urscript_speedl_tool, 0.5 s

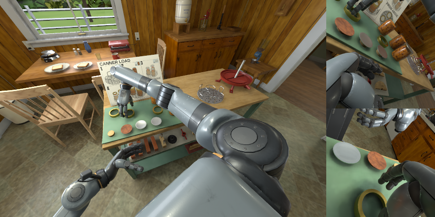R -223 514 482, -1 100 -1, -23 -1 -97, 86, tips 17 -5 124, 28 98 125, 6 98 125, -13 40 67. L -98 479 175, 98 11 16, 19 -31 -93, 96, tips 17 11 122, 29 -104 124, 6 -104 125, -18 -104 121. Base. Head -37 46. Camera 564, 0 72 69, 100 0 0

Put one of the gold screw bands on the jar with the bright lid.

speedl(in_tool([-0.004, 0.002, 0.004, 0.00, 0.00, 0.00]), a=5) # right
rq_move(26) # right
set_thumb([0.000, 0.000, 0.000]) # right
set_index([0.000, 0.000, 0.000]) # right
set_middle([0.000, 0.000, 0.000]) # right
set_ring([0.000, 0.000, 0.000]) # right
speedl(in_tool([0.000, 0.000, 0.000, 0.00, 0.00, 0.00]), a=5) # left
rq_move(0) # left
set_thumb([0.000, 0.000, 0.000]) # left
set_index([0.000, 0.000, 0.000]) # left
set_middle([0.000, 0.000, 0.000]) # left
set_ring([0.000, 0.000, 0.000]) # left
set_base([0.000, 0.000, 0.000])
set_head([0.00, 0.00])
